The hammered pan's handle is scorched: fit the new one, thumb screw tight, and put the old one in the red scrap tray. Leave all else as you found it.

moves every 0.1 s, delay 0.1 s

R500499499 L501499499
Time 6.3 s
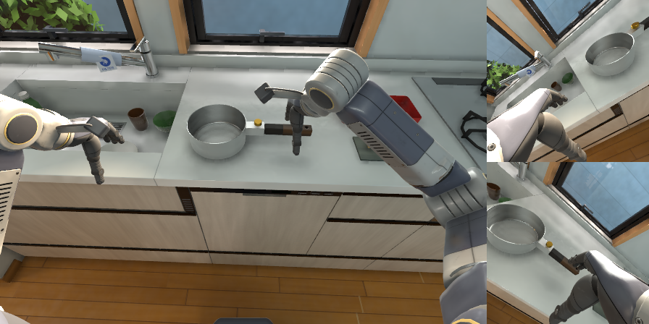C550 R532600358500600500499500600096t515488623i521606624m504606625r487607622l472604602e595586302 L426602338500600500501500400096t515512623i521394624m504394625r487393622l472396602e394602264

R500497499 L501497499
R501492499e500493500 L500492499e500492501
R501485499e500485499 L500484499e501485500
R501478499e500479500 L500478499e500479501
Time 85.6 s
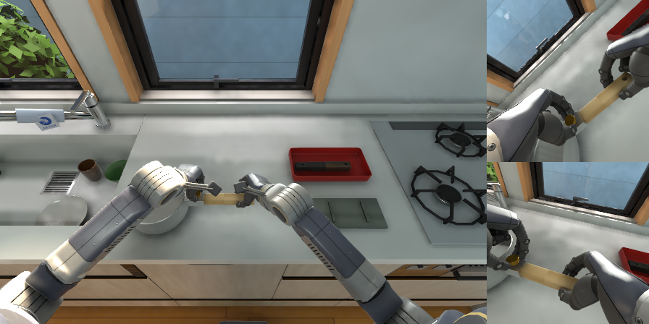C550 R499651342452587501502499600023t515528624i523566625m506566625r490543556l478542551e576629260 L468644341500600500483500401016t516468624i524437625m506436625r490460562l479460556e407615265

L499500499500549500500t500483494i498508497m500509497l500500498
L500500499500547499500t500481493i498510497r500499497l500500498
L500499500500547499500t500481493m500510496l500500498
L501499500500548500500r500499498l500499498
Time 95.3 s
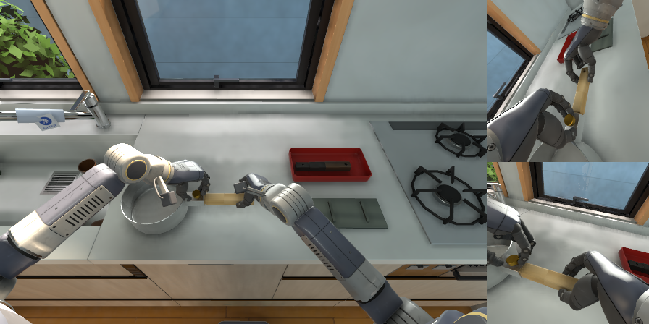C550 R499651342452588501502499600023t515528624i523566625m506566625r490543556l478542551e576629260 L468644341500600499430499429026t513473624i524433625m506432625r490457556l478459551e396603268

L501499500500449501500
L501499500500451501500
L500500500500469501500m500499500r500501502l500501501
L500501500500487501500t501501500i500499500r500502504l500501503
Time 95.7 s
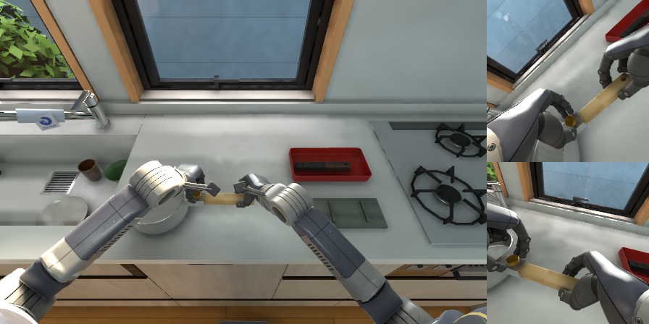C550 R499651342452588501502499600023t515528624i523566625m506566625r490543556l478542551e576629260 L468644341501600500496500400025t513473624i523433625m506433625r490457556l478459551e409616267

Lr500501503
L499500499r500502506l501501506
Ri499491498 Lt501501500i500499500r500501504l500500504
Lr500500504l500500503
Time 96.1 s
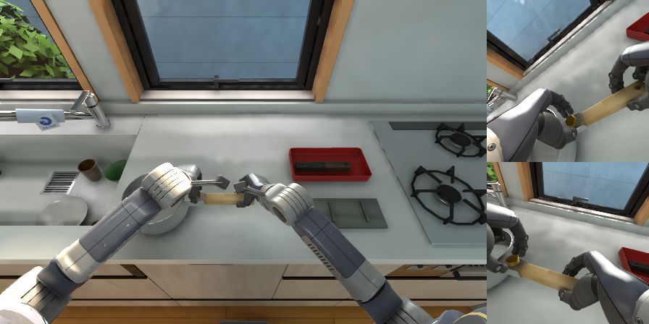C550 R499651342452588501502499600023t515528624i523566625m506566625r490543556l478542551e576629260 L468644342501600500508500400027t514474624i524432625m506432625r490458560l478460554e411617268

Lr500500502l500500502
Lr500500502
L501500499r500500502
Lr500500502l501500501
L501500499
Lr500501501l501501501
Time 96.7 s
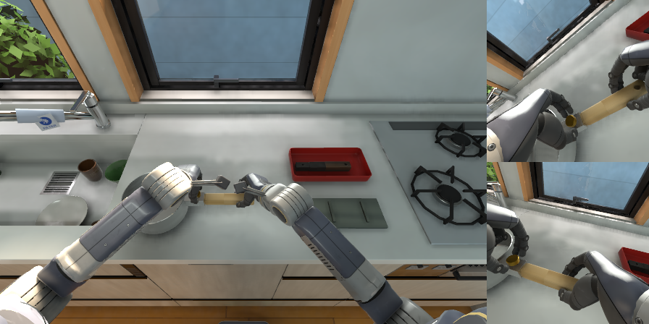C550 R499651342452587501502499600023t515528624i523566625m506566625r490543556l478542551e576629260 L468644342500600500508500400028t515475624i524432625m506432625r490459565l479460559e411617268

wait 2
Lt500496500i500504500m500504500
hold
L500500499500501500500t500496500i500504500
Lt500496500i500504500m500504500
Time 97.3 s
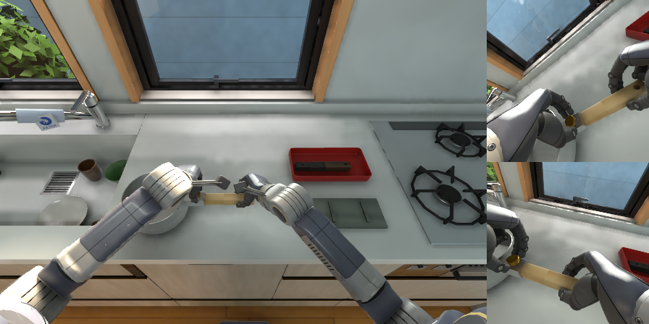C550 R499651342452587501502499600023t515528624i523566625m506566625r490543556l478542551e576629260 L468644342501600500507500400021t515471624i524435625m506435625r490460566l479461560e411617268

L500499499500502500500t501500500i500499500m500499500
L500499499500503500500t501492498i500503499m500503499r500500499l500500499
L500500499500509500500t501485495i499506498m500506497r500500497l500500497
L500499499500517500500t501480493i499509497m500509496e485490498
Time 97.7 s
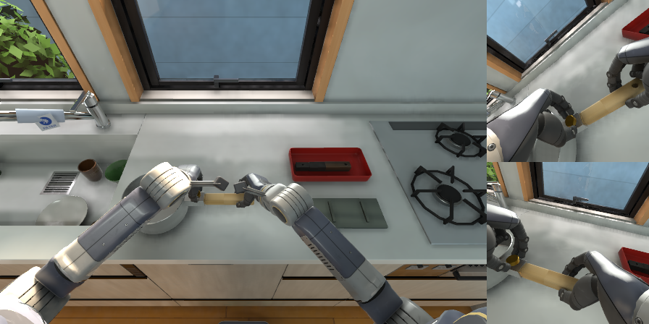C550 R499651342452587501502499600023t515528624i523566625m506566625r490543556l478542551e576629260 L468644342500600500502500400018t516469624i524436625m506436625r490460566l479461559e411617268

L500499500500529500500t501482494r500500497l501500497
L500499500500541500500i499509497m500509497r500500497l501499497
L499499499500548500500r500500497
L500500499500548500500r500500497l500500498
